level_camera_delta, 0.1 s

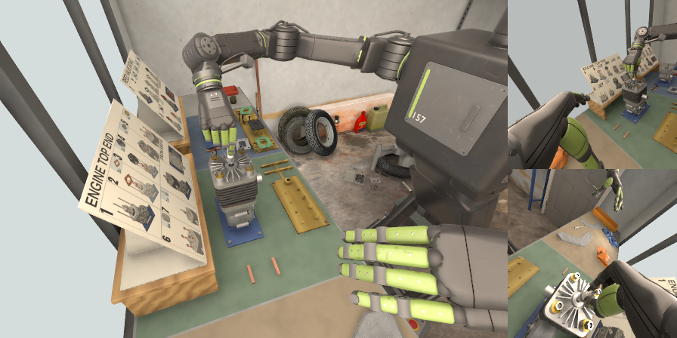R -76 335 473, 0 100 -3, 33 -3 -94, 0, tips 15 36 124, 16 57 125, 7 45 63, -10 43 56, -22 41 51. L 163 265 145, -19 86 47, 96 27 -10, 96, tips 7 30 114, 22 -117 119, 4 -118 124, -14 -119 117, -38 -123 85. Base. Camera 623, -3 65 76, 100 4 0

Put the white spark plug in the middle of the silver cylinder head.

R499502500500500500501t502515495i502485494m500500500r500500500l500500500 Lt501500500i500500500r500500500l500499500 B500500500
